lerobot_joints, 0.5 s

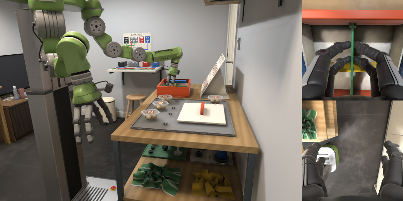R joints 45 -21 96 36 55 -130 92, 417 -487 139, 18 0 -98, 3 -100 0, 126, tips 18 -74 147, 18 74 147, -18 74 147, -18 -74 147. L joints 39 35 30 30 42 -133 -80, 473 551 46, -22 -2 -98, -3 100 -1, 2, tips 19 8 146, 18 -10 146, -18 -9 146, -18 9 146. Torso joints 743. Base. Camera 747 -1057 412, -24 93 -28, 97 25 -3
{"right_j1.pos": 44.9, "right_j2.pos": -20.7, "right_j3.pos": 95.9, "right_j4.pos": 35.5, "right_j5.pos": 54.5, "right_j6.pos": -129.9, "right_j7.pos": 92.3, "right_grip.pos": 100, "right_thumb_x.pos": 18.4, "right_thumb_y.pos": -73.8, "right_thumb_z.pos": 146.7, "right_index_x.pos": 18.4, "right_index_y.pos": 73.7, "right_index_z.pos": 146.7, "right_middle_x.pos": -18.4, "right_middle_y.pos": 73.7, "right_middle_z.pos": 146.7, "right_ring_x.pos": -18.4, "right_ring_y.pos": -73.7, "right_ring_z.pos": 146.7, "left_j1.pos": 38.9, "left_j2.pos": 35.4, "left_j3.pos": 29.6, "left_j4.pos": 29.7, "left_j5.pos": 41.7, "left_j6.pos": -132.7, "left_j7.pos": -80.0, "left_grip.pos": 1, "left_thumb_x.pos": 18.5, "left_thumb_y.pos": 8.0, "left_thumb_z.pos": 145.9, "left_index_x.pos": 18.4, "left_index_y.pos": -9.6, "left_index_z.pos": 146.0, "left_middle_x.pos": -18.4, "left_middle_y.pos": -8.9, "left_middle_z.pos": 146.2, "left_ring_x.pos": -18.4, "left_ring_y.pos": 8.8, "left_ring_z.pos": 145.6, "t1.pos": 742.6, "forward.pos": 0.0, "left.pos": 0.0, "turn_left.pos": 0.0}

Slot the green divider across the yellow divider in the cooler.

{"right_j1.pos": 45.0, "right_j2.pos": -20.8, "right_j3.pos": 95.9, "right_j4.pos": 35.5, "right_j5.pos": 54.6, "right_j6.pos": -130.0, "right_j7.pos": 92.3, "right_grip.pos": 100, "right_thumb_x.pos": 18.4, "right_thumb_y.pos": -73.8, "right_thumb_z.pos": 146.7, "right_index_x.pos": 18.4, "right_index_y.pos": 73.6, "right_index_z.pos": 146.7, "right_middle_x.pos": -18.4, "right_middle_y.pos": 73.6, "right_middle_z.pos": 146.7, "right_ring_x.pos": -18.4, "right_ring_y.pos": -73.6, "right_ring_z.pos": 146.7, "left_j1.pos": 38.9, "left_j2.pos": 35.2, "left_j3.pos": 29.7, "left_j4.pos": 29.7, "left_j5.pos": 41.7, "left_j6.pos": -132.7, "left_j7.pos": -80.0, "left_grip.pos": 11, "left_thumb_x.pos": 18.5, "left_thumb_y.pos": 14.5, "left_thumb_z.pos": 146.0, "left_index_x.pos": 18.4, "left_index_y.pos": -15.2, "left_index_z.pos": 146.0, "left_middle_x.pos": -18.4, "left_middle_y.pos": -14.7, "left_middle_z.pos": 146.2, "left_ring_x.pos": -18.4, "left_ring_y.pos": 14.6, "left_ring_z.pos": 145.7, "t1.pos": 742.6, "forward.pos": 0.1, "left.pos": -0.1, "turn_left.pos": 0.0}
